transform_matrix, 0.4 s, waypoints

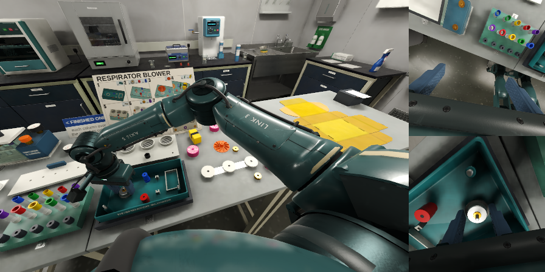R 428 111 31, 0 0 -100, 49 87 0, 43. L 373 424 265, 0 0 -100, 0 -100 0, 110. Base. Head -26 41. Camera 105 -37 475, 68 -33 -66, -43 -90 0
right matrix: -0.872 0.489 0.002 0.428 0.489 0.872 0.001 0.111 -0.001 0.002 -1.000 0.031; gripper: 0.043
left matrix: 1.000 -0.002 0.001 0.373 -0.002 -1.000 -0.001 0.424 0.001 0.001 -1.000 0.265; gripper: 0.110
base: 0.000 0.000 0.000
head: -0.449 0.720

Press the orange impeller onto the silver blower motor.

right matrix: -0.886 0.464 0.004 0.433 0.464 0.886 0.002 0.072 -0.003 0.003 -1.000 0.080; gripper: 0.032
left matrix: 1.000 -0.002 0.001 0.373 -0.002 -1.000 0.000 0.424 0.001 0.000 -1.000 0.265
head: -0.448 0.720
